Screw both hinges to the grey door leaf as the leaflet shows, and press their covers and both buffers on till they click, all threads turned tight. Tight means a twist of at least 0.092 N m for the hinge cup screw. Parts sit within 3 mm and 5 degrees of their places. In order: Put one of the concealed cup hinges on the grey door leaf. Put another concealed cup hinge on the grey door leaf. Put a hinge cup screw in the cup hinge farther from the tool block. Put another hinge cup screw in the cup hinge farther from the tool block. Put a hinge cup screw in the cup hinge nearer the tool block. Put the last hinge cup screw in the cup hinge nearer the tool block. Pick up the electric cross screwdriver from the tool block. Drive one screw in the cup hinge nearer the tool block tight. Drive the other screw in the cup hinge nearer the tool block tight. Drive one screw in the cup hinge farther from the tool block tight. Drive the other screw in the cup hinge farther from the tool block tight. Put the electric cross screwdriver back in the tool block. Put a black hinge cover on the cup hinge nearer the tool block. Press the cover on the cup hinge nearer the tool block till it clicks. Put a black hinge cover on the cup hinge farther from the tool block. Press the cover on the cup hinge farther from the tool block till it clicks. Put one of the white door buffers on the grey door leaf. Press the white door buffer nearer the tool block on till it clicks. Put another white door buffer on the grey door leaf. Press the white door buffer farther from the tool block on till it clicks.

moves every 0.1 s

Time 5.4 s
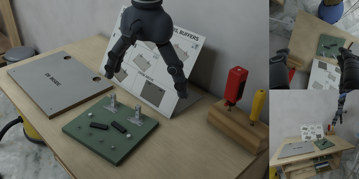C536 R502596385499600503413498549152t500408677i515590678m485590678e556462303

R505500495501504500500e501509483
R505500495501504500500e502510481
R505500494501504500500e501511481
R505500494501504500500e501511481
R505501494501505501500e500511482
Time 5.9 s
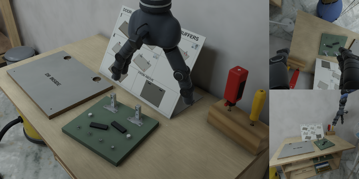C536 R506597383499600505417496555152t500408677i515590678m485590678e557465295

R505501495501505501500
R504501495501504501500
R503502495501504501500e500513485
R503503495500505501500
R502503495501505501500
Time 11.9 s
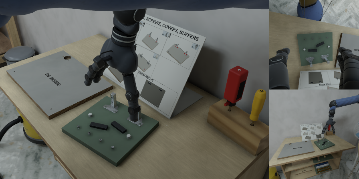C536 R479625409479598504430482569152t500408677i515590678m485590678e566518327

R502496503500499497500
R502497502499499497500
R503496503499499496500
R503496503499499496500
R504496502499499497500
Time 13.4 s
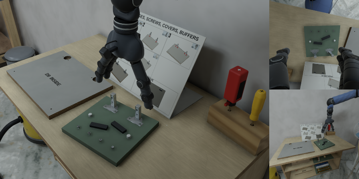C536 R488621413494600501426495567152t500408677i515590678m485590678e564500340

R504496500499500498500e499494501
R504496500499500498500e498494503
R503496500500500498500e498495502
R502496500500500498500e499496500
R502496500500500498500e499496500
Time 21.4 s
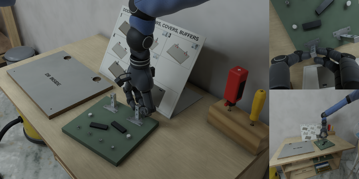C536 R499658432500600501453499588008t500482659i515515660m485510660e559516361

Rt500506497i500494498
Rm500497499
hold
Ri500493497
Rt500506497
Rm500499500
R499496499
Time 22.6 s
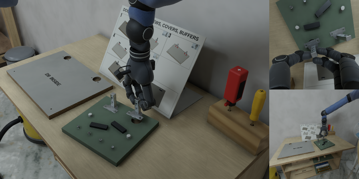C536 R499651433500600501452499588005t500483659i515515661m485506658e559512360

R493490522499502500500
R490495534500503500500
R487497544500503500500e485500538
R485497549500504500500e480499545
R483496552500504499500e479501545
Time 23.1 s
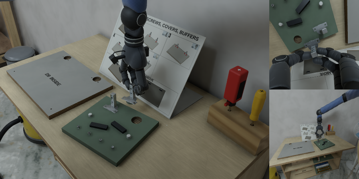C536 R494649452499600500457500590005t500483659i515515661m485506658e552511377

R479496550501504500500e477503543
R474496547501504500500e477504541
R470495545501505500500e472504542
R465496543501504499500e471504543
R460498539500504499500e470509542
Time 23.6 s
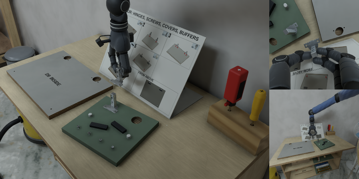C536 R480648476500600500464500593005t500483659i515515661m485506658e538512400

R458495537501504500500e470505538
R459498532501504500500e471508534
R464497528501504500500e473505530
R470500521
R480503514501502500500
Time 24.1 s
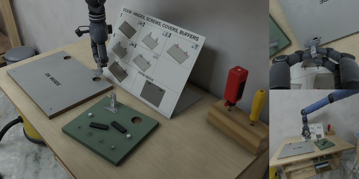C536 R460647492500600500471500596005t500483659i515515661m485506658e522514417

R490506506
R496506501
R498503500
R499500500t500505498i500492496
hold
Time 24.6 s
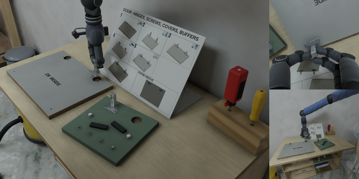C536 R458650494499600500472499596005t500483659i515515661m485506658e520517419

hold
hold
hold
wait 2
R500504499
R501509499500499500500
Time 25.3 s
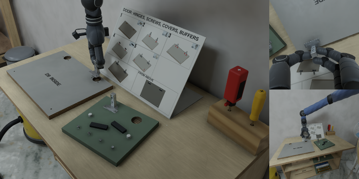C536 R458652494499600500472499596004t500484659i515515661m485506658e520517419

R501511498
R500509499
R500506499
R499504500
hold
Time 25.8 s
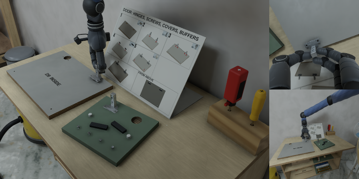C536 R459656494499600500471499596004t500484659i515515661m485506658e520520419

R498500499
R499499499
hold
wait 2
R498500499
R498502499
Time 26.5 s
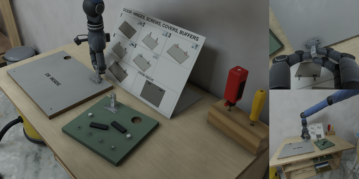C536 R459657494499600501471499596004t500484659i515515661m485506658e520521419

R499503500
R499502500
hold
R499499499
hold
R499499499
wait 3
Rt500502499i500495498
Rt500499500i500499500
Rt500498500i500502500m500502500
Rt500497500i500503500m500503500
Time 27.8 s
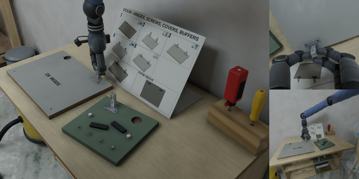C536 R459658494499600501471499596006t500482659i515516661m485506658e520522419

Rt500496500i500505500m500505500
Rt500493500i500508500m500513501
Ri500506500m500514502
hold
Ri500501499m500506501
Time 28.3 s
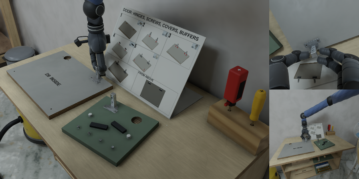C536 R459658494499600500471499596024t500475659i515524661m485521660e520522419

hold
hold
hold
R499496499
R499490499e499495502
R498481500e500489501
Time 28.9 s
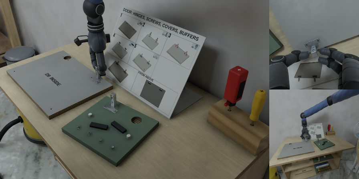C536 R459657494499600500471499596026t500475659i515524660m485523660e520521419

R498473500e502485499
R499473497
R501481493499499500500
R504489485499498500500
R508495475500497500500
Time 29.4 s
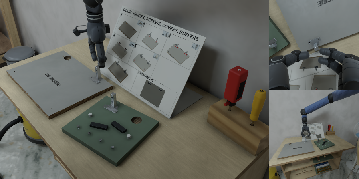C536 R460647491499600500470500595026t500475659i515524660m485523660e523514416

R513497464500496500500
R516497455500495500500
R517497451499494500500e527494468
R518497449499493500500e525493467
R518497450499494500500e525494465
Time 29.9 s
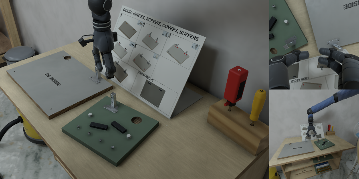C536 R469646469500600501460499592026t500475659i515524660m485523660e538511400

R517498452499494500500
R514498459499495500500
R511500468499496500500
R507503479
R503506489499499499500
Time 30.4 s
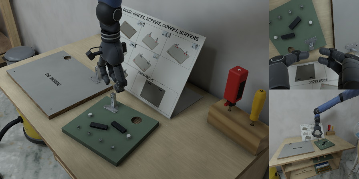C536 R477646450499600501453499588026t500475659i515524660m485523660e548511385

R500507496
R499504499
R499501499500500500500
hold
hold
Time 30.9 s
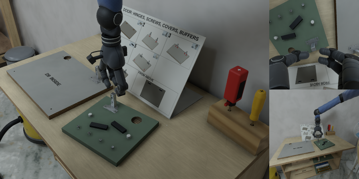C536 R477648449500600500453500588026t500475659i515524660m485523660e548512384

R498499499
hold
hold
hold
hold
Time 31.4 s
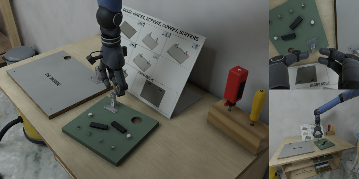C536 R477649449500600500453500588026t500475659i515524660m485523660e548512385

R499504499
R499509499501499500500
R499514499
R499515500e499508502
R499514499
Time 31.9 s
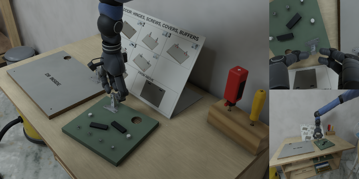C536 R477655449500600500452499588026t500475659i515524660m485523660e547516385

R499511500
R499506499
R499502499
hold
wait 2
Rt500507499i500495500m500495500
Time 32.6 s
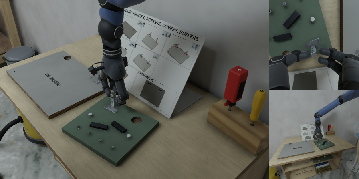C536 R477658449500600501452499588026t500475659i515524660m485523660e547518386

hold
Rt500506500i500495500m500495500
Rt500503500i500495500m500495500
Ri500495500m500495500
Rt500502500i500495500m500495500
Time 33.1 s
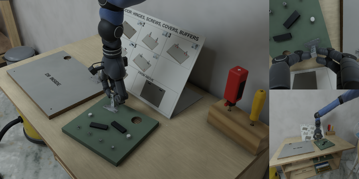C536 R477658449500600501452499588012t500482659i515516660m485516660e547518386

Rt500503500i500495500m500495500
Rt500499500i500501500m500495500
Ri500501500m500495500
Rm500495500
Rt500503499i500497499m500500499
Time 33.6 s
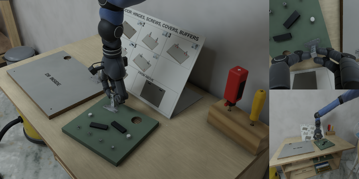C536 R477658449500600501452499588008t500481659i515516661m485509660e547518386

Rt500505498i500495498m500500498
Rt500507497i500494497m500499498
hold
Ri500494497
Rm500499500
Ri500493497
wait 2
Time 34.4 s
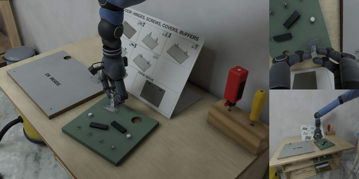C536 R477658449500600501452499588005t500484658i515516660m485507658e547518386

R499493500
R499486499
R498480499
R497478501
R491482508
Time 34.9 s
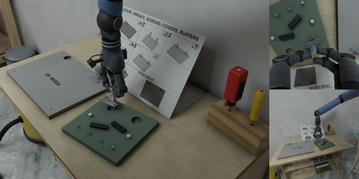C536 R477650449500600501452499588005t500484658i515516661m485507658e548514384

R484489515500501500500e490495517
R473495525500502500500e481498531
R465497534500503500500e476502538
R460497539500503500500e471504542
R459497540500503500500e468505542
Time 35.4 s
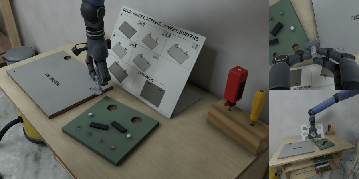C536 R461649465500600501456499590005t500484658i515516661m485507658e537513401

R459497540500503500500e466506542
R460497542501503500500e465506540
R462497544501503500500e463506539
R465498545501503500500e463508536
R467496548501503500500e461506535
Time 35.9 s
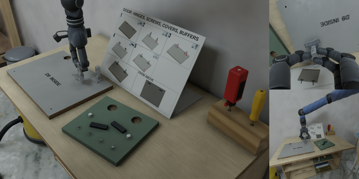C536 R441648488500600500461500592005t500484658i515516661m485507658e517515421

R469496550501503500500e460507532
R472496551501503500500e459506530
R475498551501503500500e457507530
R478498552501503500500e455506529
R480497553501503500500
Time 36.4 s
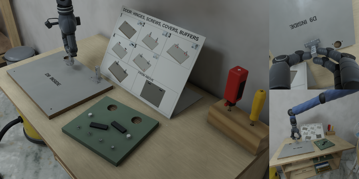C536 R427648515499600500466500594005t500484658i515516661m485507658e494518437

R481496553501503499500
R482497550501503499500
R484498543502503499500
R488500532
R493504518502501500500
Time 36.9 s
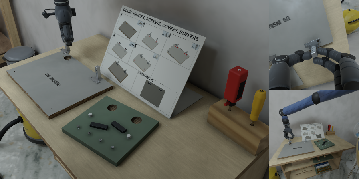C536 R419648537500600500471500596005t500484658i515516661m485507658e470522448

R497507507
R500507501
R499503500
hold
hold
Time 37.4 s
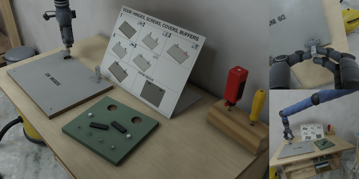C536 R419651539500600501471499596005t500484658i515516661m485507658e468524448

hold
hold
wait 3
R500498499
hold
hold
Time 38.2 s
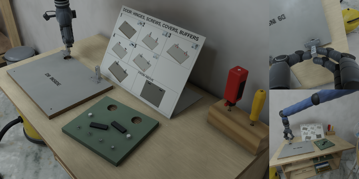C536 R419650539500600501471499596005t500484658i515516661m485507658e468524448

R498499499
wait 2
R499503499
R498508499499500499500e486507504
R498510499e486508503
R498509500e489508502
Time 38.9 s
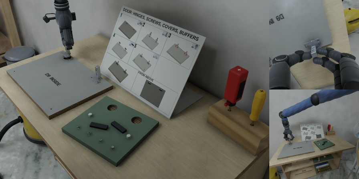C536 R419654539500600500471500596005t500484658i515516661m485507658e465525449

R500507500t500505498i500492497m500499500
R499505499
hold
R498500498
hold
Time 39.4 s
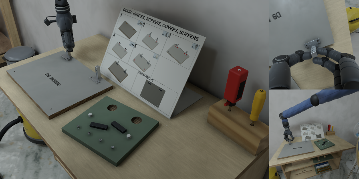C536 R419656539500600500471500596004t500484659i515516661m485506658e465527449

hold
R499499499
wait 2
R499500499
R499502499
R499503499
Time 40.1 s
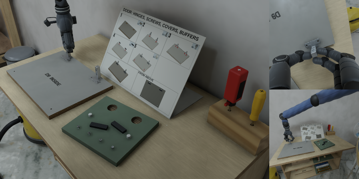C536 R419658539500600500471500596004t500484659i515516661m485506658e465528449

R499502499
hold
hold
R498499499
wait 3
Ri500491496
hold
hold
Rt500503499i500495498
Rt500501500i500499500
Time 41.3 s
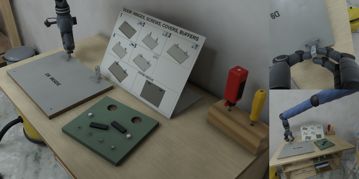C536 R419658539500600500471500596004t500484659i515515661m485506658e464528449

Rt500498500i500502500m500502500
R499500499t500497500i500503500m500503500
Rt500495500i500504500m500505500
Rt500492500i500507500m500513501
Ri500506499m500514501
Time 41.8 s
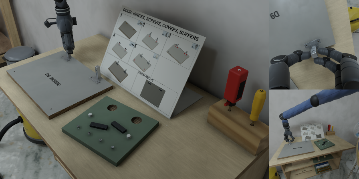C536 R419659539500600500471500596015t500479659i515520661m485512658e464529449

Rt500496499m500511501
Rm500506501
hold
hold
hold
R499495499
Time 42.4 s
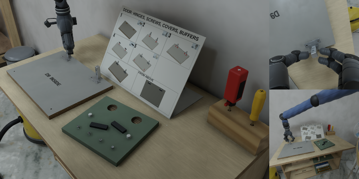C536 R419658539500600500471500596026t500475658i515524660m485523660e464529449

R499488499
R499480499t500502500i500499499
R498473498t500504499i500498499m500499500
R499474496499499500500t500505500i500497500m500497500
R500482494499498500500i500496500m500496500
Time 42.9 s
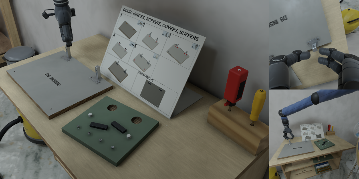C536 R419648538500600500470500595020t500479658i515522660m485521660e467522448

R502492487500495500500t500499500i500499500m500499500
R503498479500491500500t500502499i500498499m500498499e516494496
R505500471499487500500t500499500i500499500m500500501e521493492
R506501464499483500500t500501500i500498500m500498500e526493490
R508502459500482500500t500501501m500499501e532493487
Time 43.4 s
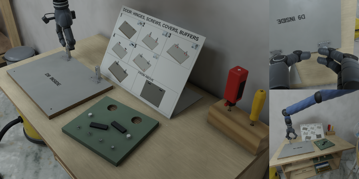C536 R422648524501600500450500587017t500479658i515519660m485519660e479517444

R508502457500481500500t500501500m500499500e531491487
R508502457499480500500t500499500i500501500e528493487
R508502457498480500500t500500501i500500501e525493487
R508502457499481500500e525492486
R508502457499481500500e526494485
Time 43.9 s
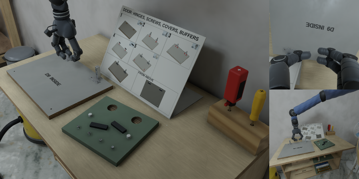C536 R428649502501600501423500564017t500480659i515519660m485519660e495512437

R508502457499480500500e525492485
R508503457499480501500e522495485
R508501458499481500500e520492486
R508503457499481500500
R508501457499480500500
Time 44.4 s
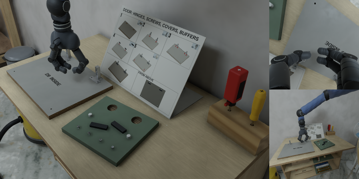C536 R433651480500600501405500532016t500480659i515519660m485519660e507507429

R509502457499480500500
R508502457499481500500e518495485
R508502457499481500500e516493486
R508502457499481500500e521502482
R507502457499480500500e525516478
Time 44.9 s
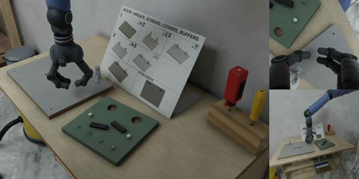C536 R438653457500600501400500497016t500480659i515519660m485519660e518504420

R508503456499480500500e525515477
R509502457499481500500
R508502457499481500500
R507502457499480499500e521513478
R507502458500481499500
